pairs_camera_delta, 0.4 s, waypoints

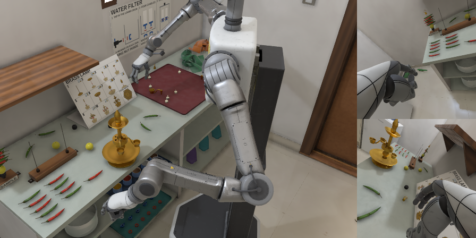R -218 -234 1953, -3 82 57, -76 36 -54, 53, tips 13 16 134, 26 86 135, 7 86 135, -11 43 71. L -202 347 1174, -3 80 60, 100 4 -1, 0, tips 27 -85 102, 31 -119 131, 6 -43 70, -11 -41 64. Base. Camera 1189, 2 -80 -60

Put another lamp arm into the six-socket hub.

R: position x=+36 y=-14 z=+157 rotation rx=+1.6 ry=-6.5 rz=-4.7 grip=+1 thumb thumb_x=-1 thumb_y=+0 thumb_z=+0 index index_x=+0 index_y=+0 index_z=+0 middle middle_x=+0 middle_y=+0 middle_z=+0 ring ring_x=+0 ring_y=+0 ring_z=+0 | L: position x=+1 y=-1 z=+0 thumb thumb_x=+0 thumb_y=+1 thumb_z=+1 index index_x=+0 index_y=+1 index_z=+0 middle middle_x=+1 middle_y=+0 middle_z=-1 ring ring_x=+0 ring_y=+0 ring_z=+1 | base forward=+0 left=+0 turn_left=+0.0
